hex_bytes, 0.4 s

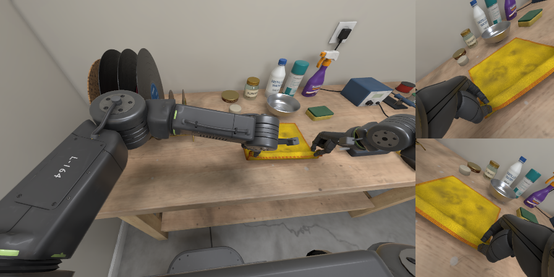R 376 422 304, -17 98 -12, -1 12 99, 0, tips 12 34 102, 14 48 104, 5 38 52, -9 36 47, -18 35 43. L 164 422 301, 18 98 -12, 1 -12 -99, 0, tips 13 -34 103, 14 -48 104, 5 -38 52, -9 -36 47, -18 -35 43. Camera 463, 0 75 66, 100 0 0

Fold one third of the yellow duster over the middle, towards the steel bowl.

8079C67F79EB808859FFF8008008008008008008008008008008008008008008007FA63B7F06207FC7A4FFF800800800800800800800800800800800800800800800
